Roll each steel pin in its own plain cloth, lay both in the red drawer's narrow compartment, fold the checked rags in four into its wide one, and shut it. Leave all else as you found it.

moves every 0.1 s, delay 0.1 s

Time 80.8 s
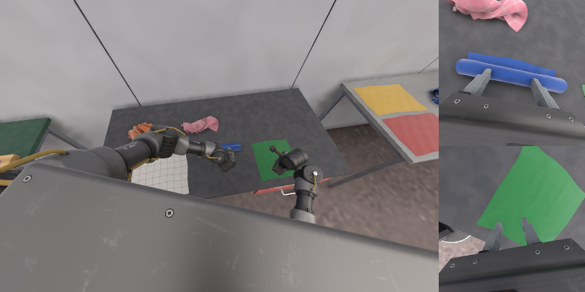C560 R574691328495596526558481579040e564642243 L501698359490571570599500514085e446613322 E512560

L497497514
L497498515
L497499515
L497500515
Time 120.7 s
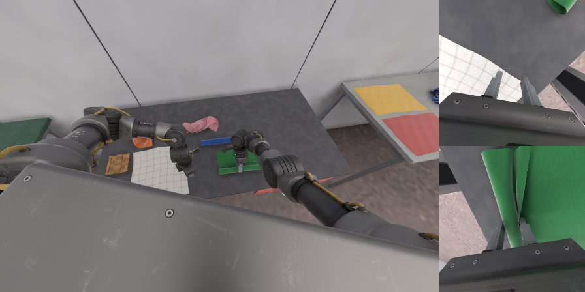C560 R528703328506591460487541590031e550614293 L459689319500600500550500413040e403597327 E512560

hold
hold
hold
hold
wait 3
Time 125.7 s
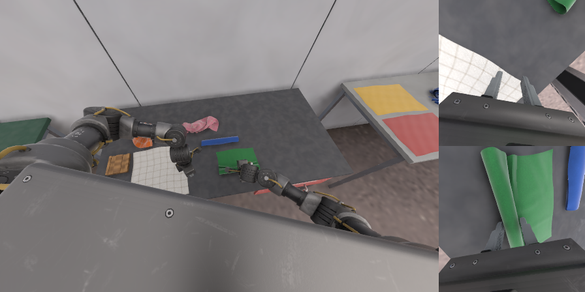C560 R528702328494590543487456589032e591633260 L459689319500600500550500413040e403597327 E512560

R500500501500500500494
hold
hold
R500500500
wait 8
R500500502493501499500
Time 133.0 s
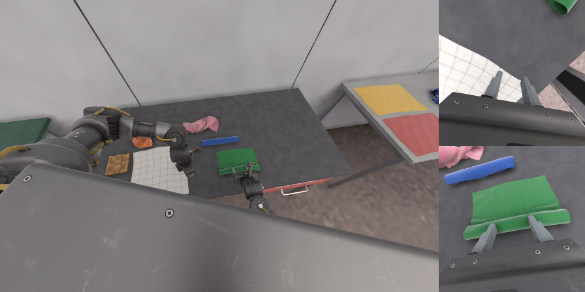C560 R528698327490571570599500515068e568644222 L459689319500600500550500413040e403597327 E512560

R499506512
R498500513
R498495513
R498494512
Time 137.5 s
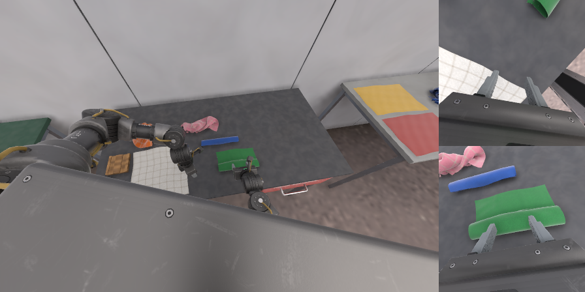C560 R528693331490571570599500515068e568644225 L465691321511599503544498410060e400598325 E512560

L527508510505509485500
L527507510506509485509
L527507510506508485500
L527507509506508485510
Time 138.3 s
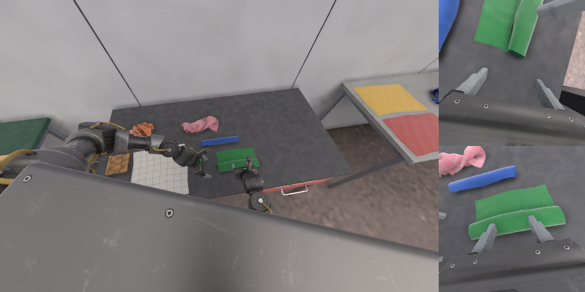C560 R528693331490571570599500515068e568644225 L486697328548587509522498402100e396606317 E512560

L517503506504505490500
hold
hold
L500500500
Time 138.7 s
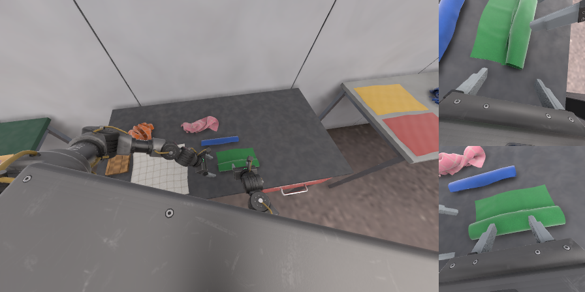C560 R528693331490571570599500515068e568644225 L490697330556582510518500402100e397608316 E512560

hold
R500500500500498498500
R500500500499492494500
R500500499499488491500
R500500499498485490500
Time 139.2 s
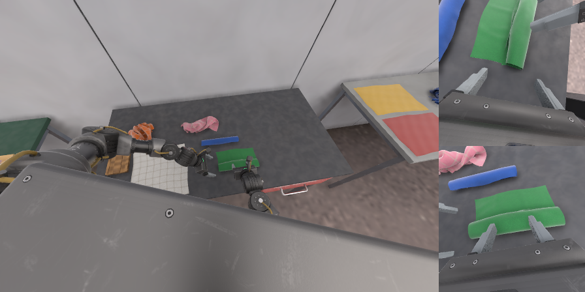C560 R528693331489572569598495521068e571644227 L490697330556582510518500402100e397608316 E512560

R499500499498485490500
R500500500499485489500
R499500499499485489500
R499500499498486489500
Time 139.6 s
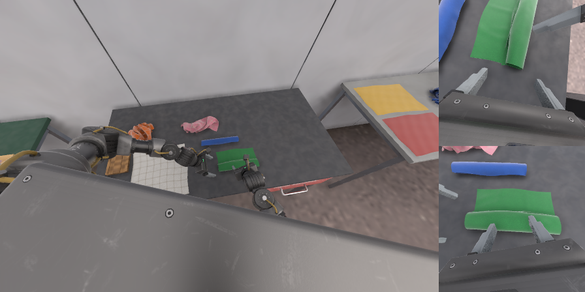C560 R527693331486575565590482540068e576643230 L490697329556582510518500402100e397608316 E512560

R499500500498486490500
R499500500498485490500
R500500500499485489500
R500500499499485489500
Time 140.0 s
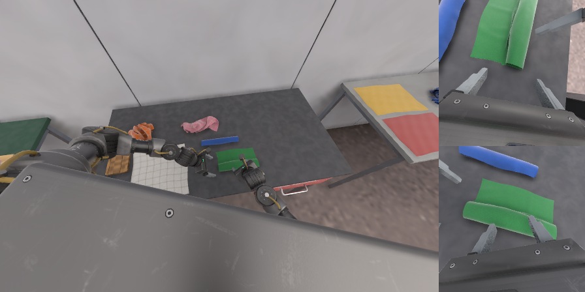C560 R527693331485578560577471557068e581642235 L490697330556582510518500402100e397608316 E512560

R500500499499486490500
R500501500498486490500
R500501500498485489500
R500501500498485489500
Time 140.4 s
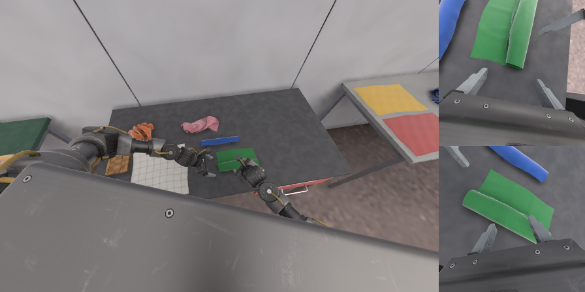C560 R527693331485581556560462571068e584640240 L490697330556582510518500402100e397608316 E512560

R500500500498485489500
R500500500498486490500
R500500500499486490500
R500500500499485490500
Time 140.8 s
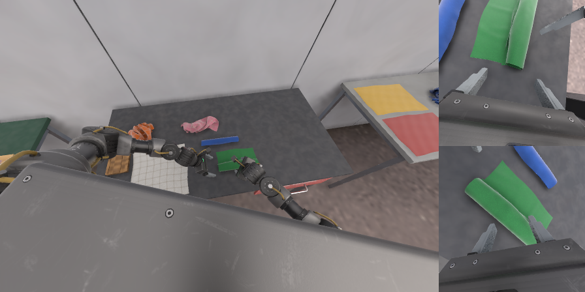C560 R527693331486585551539457581068e586639245 L490697330556582510518500402100e397608316 E512560

R500500500499485489500
R501500501498486489500
R500501501498486489497
R500501501498485489500
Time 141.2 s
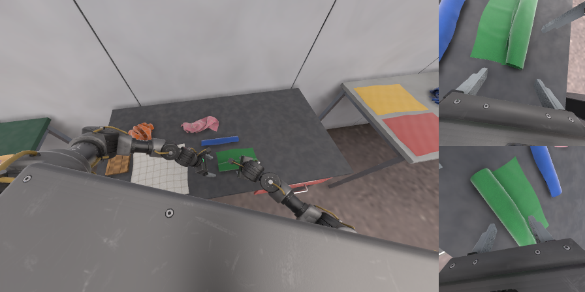C560 R527693331489587548515454588068e587638250 L490697330556582510518500402100e397608316 E512560

R500500500498485489500
R501500501498486490500
R500502502499489492500
R500505504
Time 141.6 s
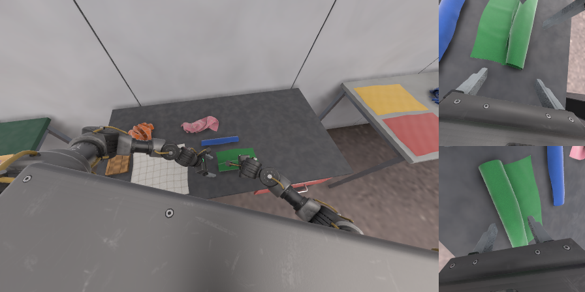C560 R528693331493590544491456589065e587636254 L490697330556582510518500402100e397608316 E512560

R499510505500498498500
R499514507
R499516507
R499514506
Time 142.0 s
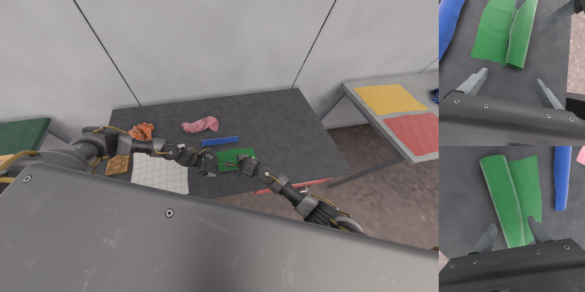C560 R527698334494590544487456589065e586635258 L490697330556582510518500402100e397608316 E512560

R500510504500500500494
R500506502
R500503500
R500502499500500501500
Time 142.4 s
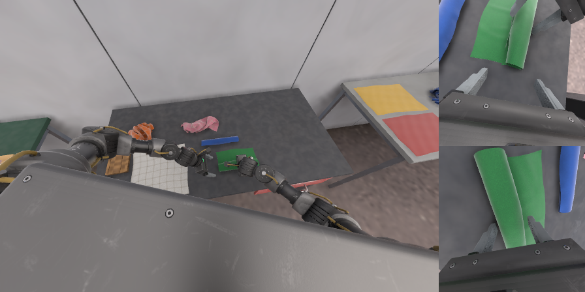C560 R527701335494590543487456589059e585635259 L490697330556582510518500402100e397608316 E512560

R500502498500500501494
R501502497
R501501496500500500494
R501501494
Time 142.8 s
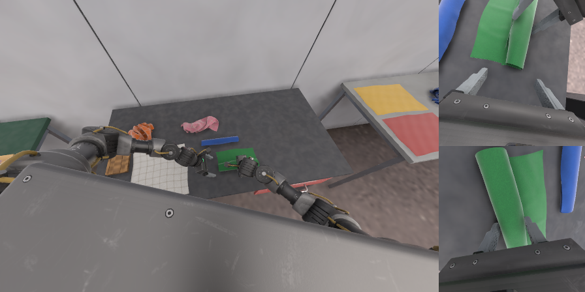C560 R527702334493590543487456589048e585635258 L490697329556582510518500402100e397608316 E512560

R501500494500500500494
hold
R500501499500500500494
R500500500
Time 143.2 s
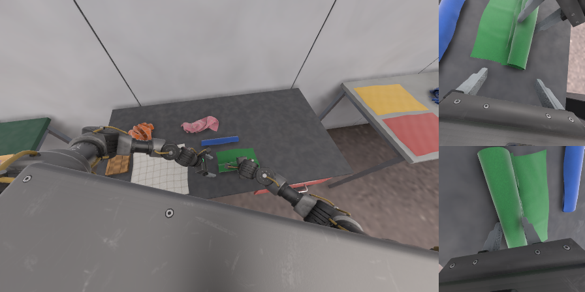C560 R527702332493590543487456589036e586635257 L490697330556582510518500402100e397608316 E512560

R500500500500500500497
hold
R500500500
hold
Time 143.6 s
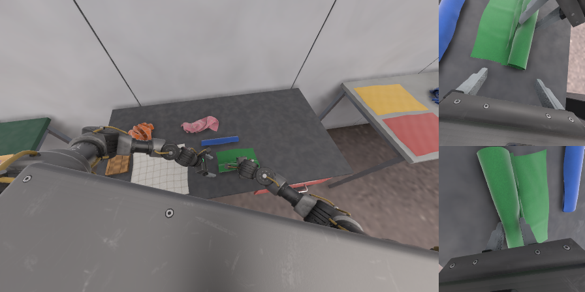C560 R527702332494590543487456589032e586635257 L490697329556582510518500402100e397608316 E512560

R500500500500500500494
hold
hold
hold
R500500500500500500494
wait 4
R500499501494500499500
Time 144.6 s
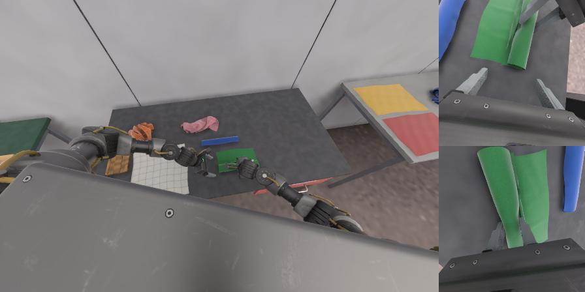C560 R527702332494590543487456589031e586635257 L490697330556582510518500402100e397608316 E512560

R500499502487500498500
R500499503483500497500
R499499503483500497500
R500499502483500497500
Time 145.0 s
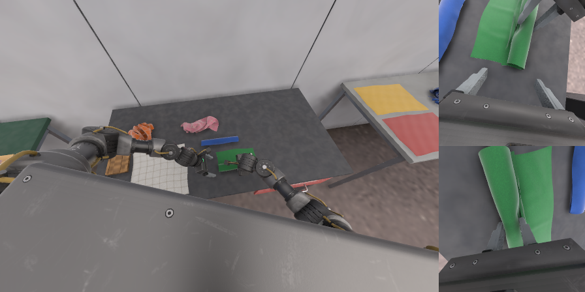C560 R527702333496596527486473595031e573637260 L490697329556582510518500402100e397608316 E512560

R500499502483500497500
R500499502483500497500
R500499502483500497500
R500499502483500498500
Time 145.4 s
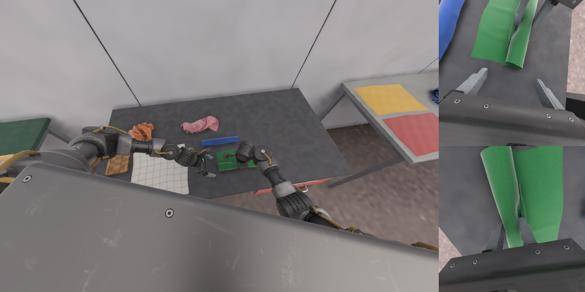C560 R527702334500600504486496599031e559633270 L490697329556582510518500402100e397608316 E512560

R500499501483500498500
R499499501483500497500
R499499502483500497500
R499499502484500497500
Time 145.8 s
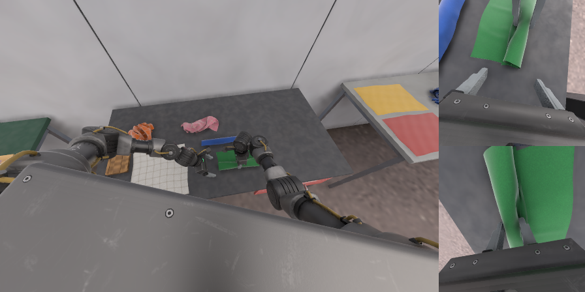C560 R527702335503598480486520597031e552622284 L490697329556582510518500402100e397608316 E512560

R500499501488500498500
R500499500493500499500
hold
hold
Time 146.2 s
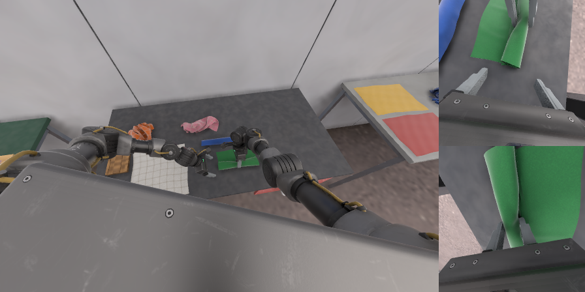C560 R527702335505594466486534593031e549613294 L490697329556582510518500402100e397608315 E512560

hold
hold
hold
hold
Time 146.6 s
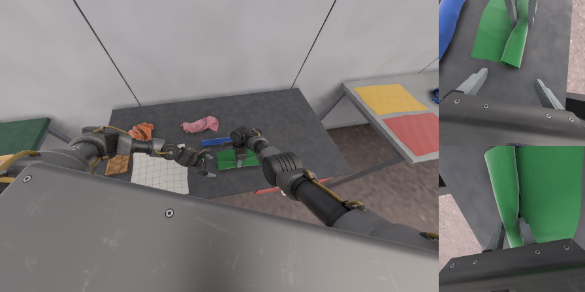C560 R527702335505594466486534593031e549613294 L490697329556582510518500402100e397608315 E512560

hold
hold
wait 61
R500499501502500500515
R500499501505500500518
